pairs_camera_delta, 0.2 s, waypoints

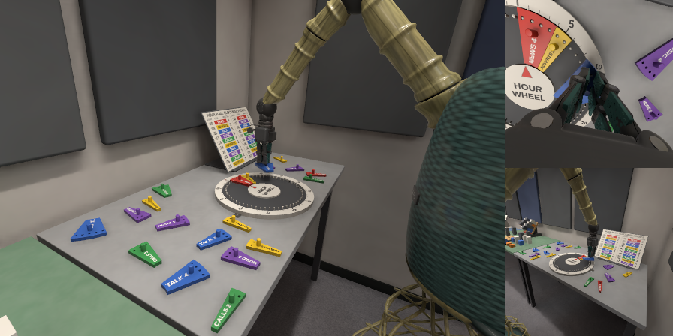R 51 -40 1119, -4 94 33, 56 -26 79, 11. Camera 417, 5 -94 -33

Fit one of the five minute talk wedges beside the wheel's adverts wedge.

position x=-29 y=+10 z=-14 rotation rx=-0.5 ry=+3.6 rz=+1.7 grip=-11
